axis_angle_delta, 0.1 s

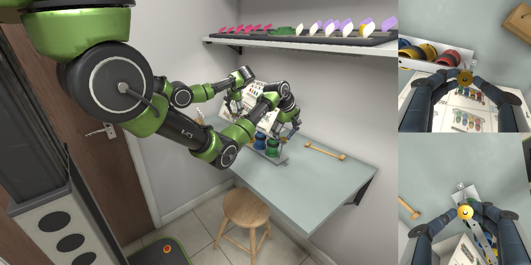R 724 -149 995, -1 0 -100, -93 36 1, 24, tips 0 -22 144, 12 20 145, -12 20 145. L 727 181 994, 1 -1 -100, -12 99 -1, 24, tips 0 23 144, 12 -20 146, -12 -17 145. Base. Camera 51 -568 1484, 43 74 -52, 84 -54 -8

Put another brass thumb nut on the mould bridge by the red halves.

right position: 0.1 -0.1 0.1; rotation: 0.01 -0.07 1.00 10.2; gripper: 2.2; thumb: 0.0 0.3 -0.1; index: 0.0 -0.2 0.0; middle: 0.0 0.1 0.0
left position: -0.2 0.2 0.2; rotation: 0.08 0.05 1.00 10.7; gripper: 2.1; thumb: 0.0 -0.2 0.0; index: 0.0 0.0 0.0; middle: 0.0 0.1 0.0
base: 0.0 0.0 0.0
